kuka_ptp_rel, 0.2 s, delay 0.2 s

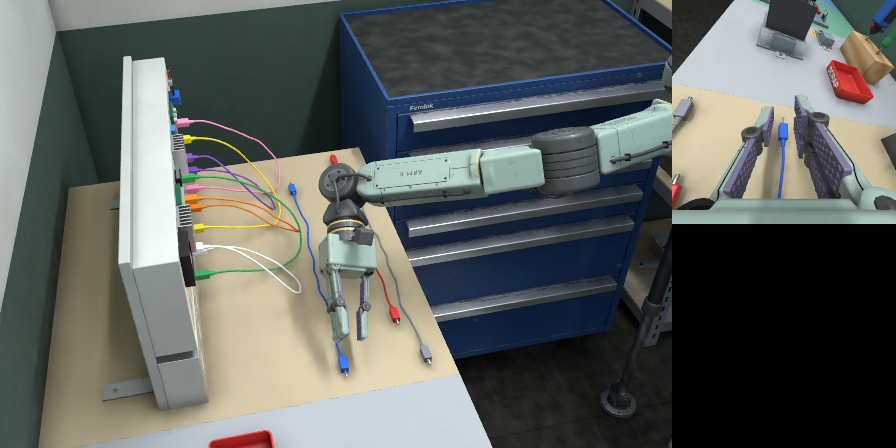R joints -43 101 116 65 126 98 -135, 837 377 65, -6 89 -45, 92 22 32, 23. Torso joints 598. Base. Camera 814 1185 914, 4 -78 -62, -100 -3 -3

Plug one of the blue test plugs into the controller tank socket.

PTP_REL {A1 0.68, A2 -1.17, A3 0.48, A4 -1.44, A5 0.49, A6 -0.71, A7 -0.10}
